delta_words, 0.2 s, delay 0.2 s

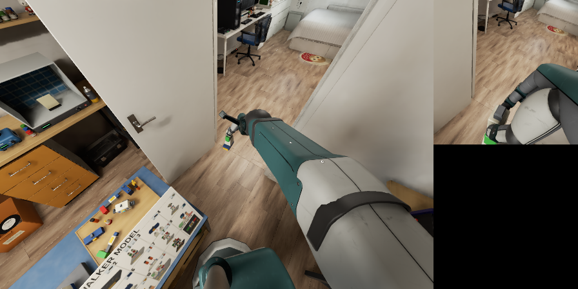R 59 468 398, -43 89 14, 47 9 88, 12, tips 17 27 124, 15 65 125, 6 44 67. Base. Head 77 55. Camera 1684, 0 82 57, 100 0 0

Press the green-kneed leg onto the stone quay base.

R right 1 up 1 tipaway 0 close 12t500505499i501494499m500500500 B500500499
